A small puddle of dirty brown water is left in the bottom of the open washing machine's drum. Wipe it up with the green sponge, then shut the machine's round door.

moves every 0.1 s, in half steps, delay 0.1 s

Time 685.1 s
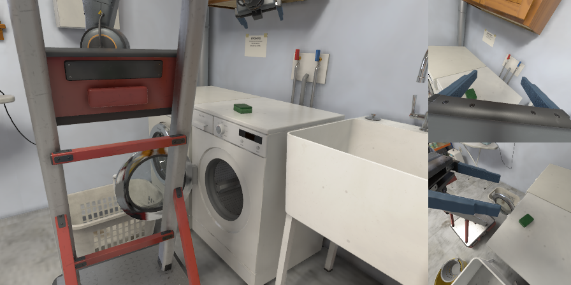C519 R549478559533529590594478473128e438401479

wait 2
R500504500498500500500
R498512500496498501500
R496522499492498500500
R496530499488496501500
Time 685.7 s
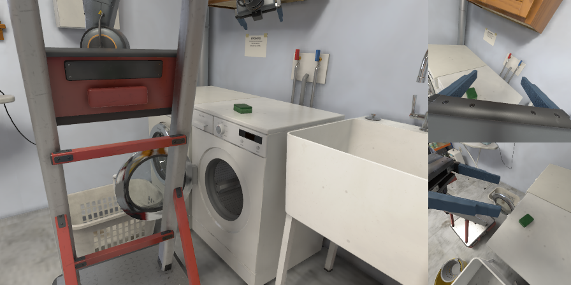C519 R549481559532532589594477474128e439401479

R493536497485496499500
R495544497482494500500
R492552493478494501500
R494560491475494499500
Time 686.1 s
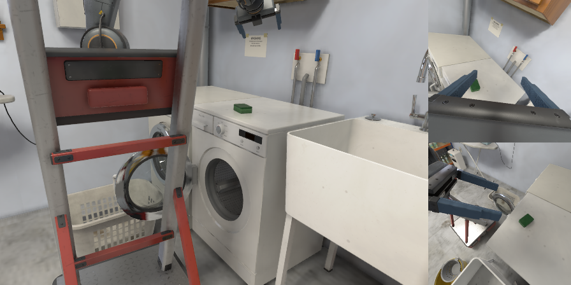C519 R548490558529544585595474481128e441402480

R493562487473492498500
R496566482471490496500
R497570476468490495500
R498574472464490493500
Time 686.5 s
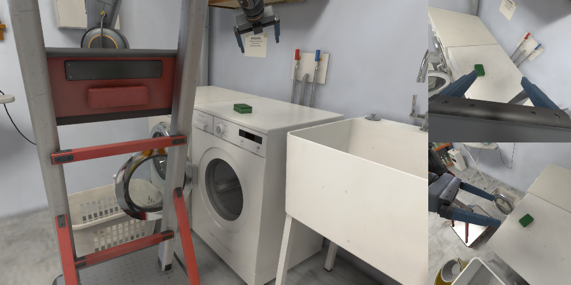C519 R547504554525560576595469494128e444403481

R501574467463488491500
R507572464461486490500
R512570459461486488500
R517564457460484484500
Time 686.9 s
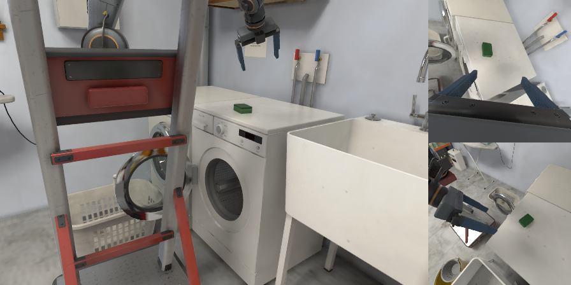C519 R548520546523577559592462513128e448404483

R523560454459482480500
R531554454459480478500
R538546457458480476500
R545538462460478474500
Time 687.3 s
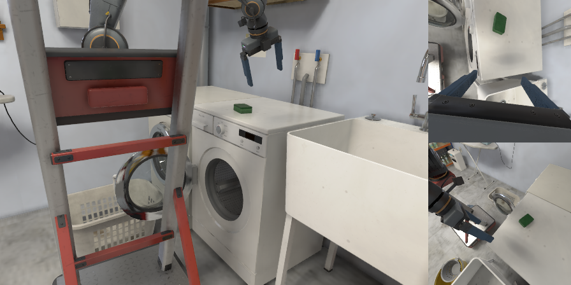C519 R555532537529588538581456539128e454405486

R551528469463474471500
R559520477465470469500
R559512489467468468500
R562506501468466466500
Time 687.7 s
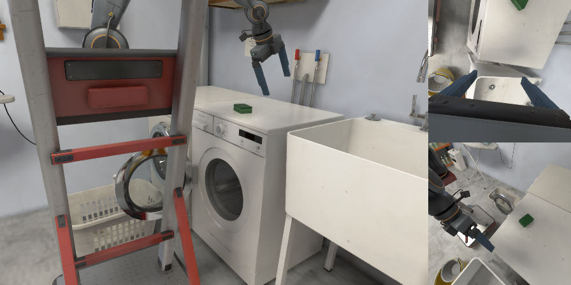C519 R567536532543588523558454567128e459408489

R564498513472464463500
R561494528474460465500
R556490541476458466500
R550488553480454465500
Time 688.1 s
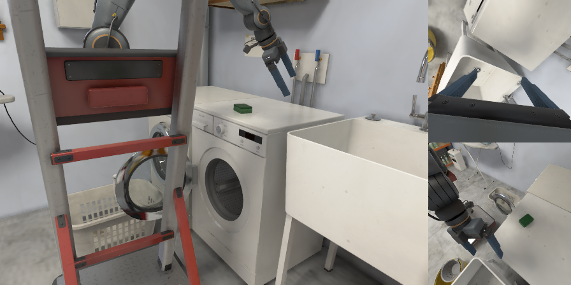C519 R580535538558579521523459588128e465411493

R542486565485452466500
R532488573485450468500
R520490582488448472500
R504496587491446475500
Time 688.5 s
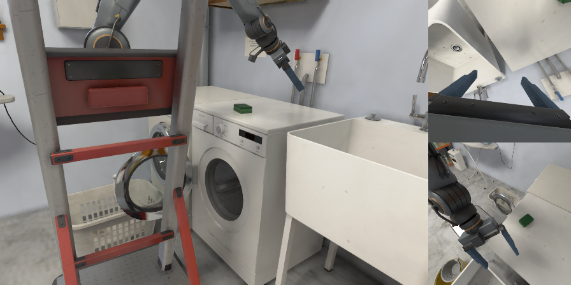C519 R587533554565567536480469593128e470414497

R489502592491444477500
R475508591492444481500
R462512590492444483500
R452516584493444485500
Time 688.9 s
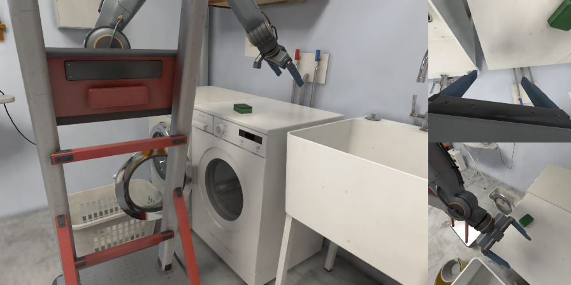C519 R582534574554561557440481578128e475418501

R447518577494444489500
R444518571494444491500
R440522564494446491500
R440522556492448491500
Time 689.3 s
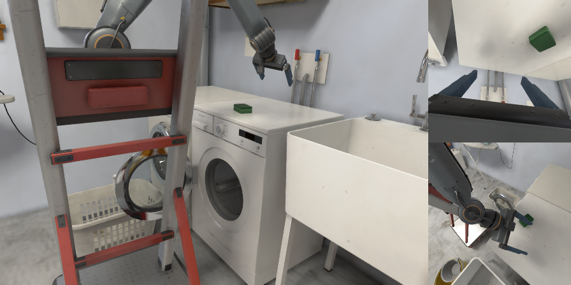C519 R570539590532561572413490548128e479422504

R440524546490450492500
R444522536492452493500
R447524528491454496500
R451524519491458496500
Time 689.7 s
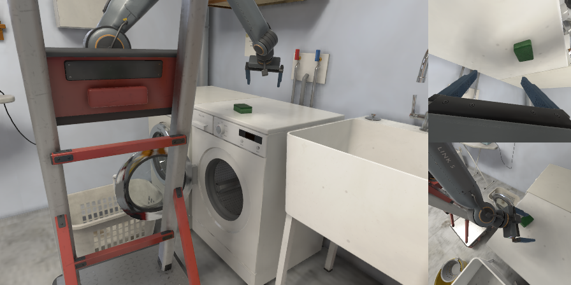C519 R557544598508566575401497514128e483426508

R455524512491462496500
R460524506491464496500
R464522502491466496500
R469520498491470498500
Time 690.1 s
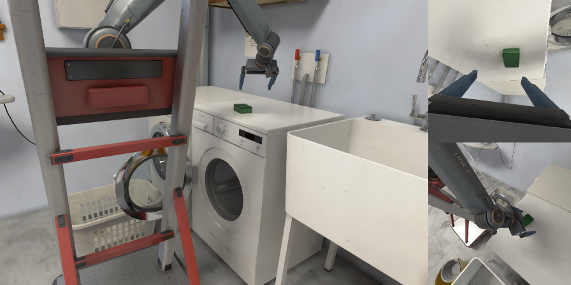C519 R548549599491571570401500486128e486429511

R472518496491474498500
R478518494491478498500
R482514492491482498500
R486512493494486499500
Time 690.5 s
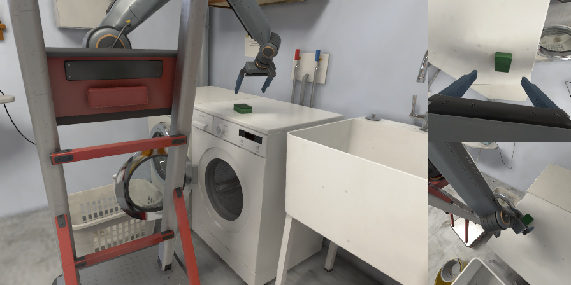C519 R543553598481576563405501470128e487432513

R489510494496488499500
R493508495496492501500
R495502497498496500500
hold
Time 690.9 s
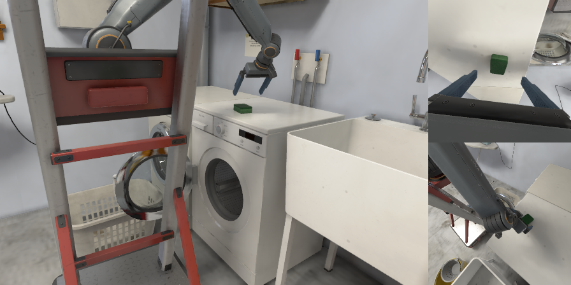C519 R542555597477577559407500464128e488433514

hold
R500500500
hold
hold
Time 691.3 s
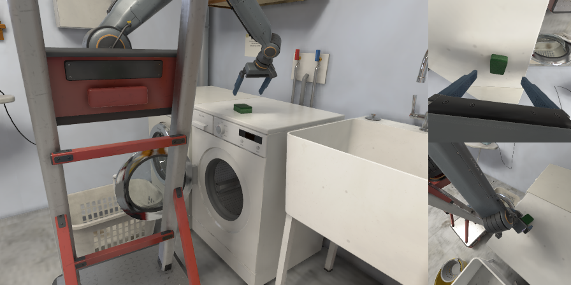C519 R542555597477577559407500464128e488433514

R499506504
R498514509500500500488
R496528519
R496538528500500500471
